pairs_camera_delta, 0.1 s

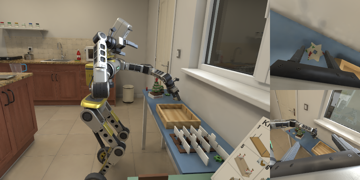R -35 -248 990, 74 13 66, 67 -21 -71, 110. L 355 67 1340, 48 78 39, 31 27 -91, 67. Base. Camera 1276, 3 -96 -28

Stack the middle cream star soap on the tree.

R: position x=+0 y=+0 z=+0 | L: position x=-10 y=-36 z=+37 rotation rx=+0.4 ry=-1.1 rz=+0.1 grip=-10 | base forward=+0 left=+0 turn_left=+0.0
